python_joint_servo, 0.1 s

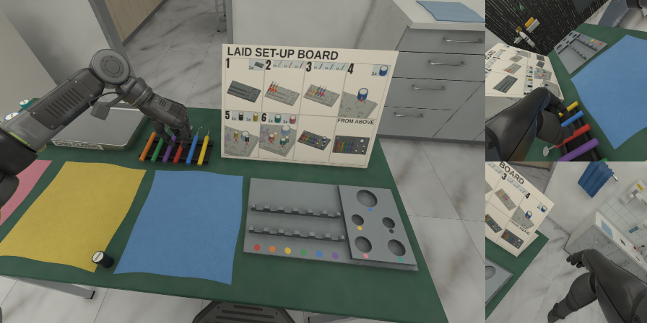R joints 22 101 0 108 95 -69 19, 409 -456 265, 0 0 -100, 100 0 0, 96, tips 15 -12 123, 21 106 124, 4 106 125, -13 107 122, -28 104 102. L joints 67 49 -57 85 104 -82 -60, 486 223 77, 0 0 -100, 1 100 0, 6, tips 15 -31 124, 16 -60 125, 6 -44 74, -10 -40 66, -21 -39 59. Torso joints 282. Base. Head 6 49. Camera 92 7 516, 62 7 -78, 10 -100 -1
right.servo_j([0.383, 1.771, -0.003, 1.889, 1.659, -1.207, 0.335])
right.gripper.move(0.096)
right.move_thumb(0.015, -0.012, 0.123)
right.move_index(0.021, 0.106, 0.124)
right.move_middle(0.004, 0.106, 0.125)
right.move_ring(-0.013, 0.107, 0.122)
right.move_little(-0.028, 0.104, 0.102)
left.servo_j([1.168, 0.856, -0.998, 1.489, 1.821, -1.432, -1.052])
left.gripper.move(0.006)
left.move_thumb(0.015, -0.031, 0.124)
left.move_index(0.016, -0.060, 0.125)
left.move_middle(0.006, -0.044, 0.074)
left.move_ring(-0.010, -0.040, 0.066)
left.move_little(-0.021, -0.039, 0.059)
torso.move(0.282)
base.move(0.000, 0.000, 0.000)
head.move(0.098, 0.850)

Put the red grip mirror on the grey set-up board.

left.servo_j([1.186, 0.824, -0.998, 1.409, 1.814, -1.455, -1.094])
left.gripper.move(0.004)
left.move_thumb(0.015, -0.030, 0.125)
left.move_index(0.016, -0.063, 0.126)
left.move_middle(0.006, -0.044, 0.075)
left.move_ring(-0.010, -0.040, 0.067)
left.move_little(-0.021, -0.039, 0.060)
head.move(0.101, 0.849)
